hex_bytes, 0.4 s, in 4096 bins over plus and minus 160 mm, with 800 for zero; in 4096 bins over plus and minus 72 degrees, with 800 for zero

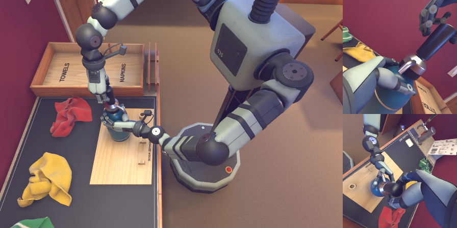R -191 583 475, 2 93 38, -4 38 -93, 43, tips 12 12 105, 20 67 106, 6 67 106, -8 34 55. L -188 710 477, -52 3 85, 85 -3 52, 66, tips 16 0 106, 19 -73 106, 6 -85 106, -8 -89 102. Base. Camera 1701, 5 83 55, 100 -6 0

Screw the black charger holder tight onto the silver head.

8178147F780B5EA2F676D8008008008008008008008008008008008008008008008008008005CB800800800800800800800800800800800800800800800
